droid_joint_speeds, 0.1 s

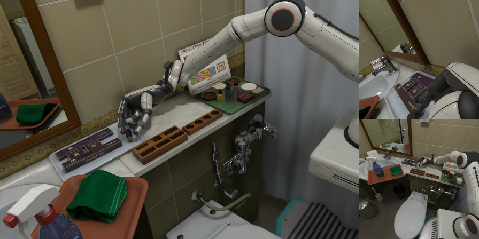R joints -19 50 76 71 66 -67, 670 484 46, -45 77 -46, 85 52 2, 10, tips 22 44 177, 22 89 178, 10 63 94, -14 59 83, -31 58 75. Torso joints 390. Base. Camera -34 878 577, 63 -55 -55, -71 -69 -12

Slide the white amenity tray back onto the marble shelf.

[0.00, 0.00, 0.00, 0.00, 0.00, 0.00, 0.88, 0.000, 0.000, 0.000, 0.000, 0.000, 0.000, 0.000, 0.000, 0.000, 0.000, -0.013, 0.015, 0.000, 0.000, 0.000, 0.000, 0.000, 0.000, 0.00]
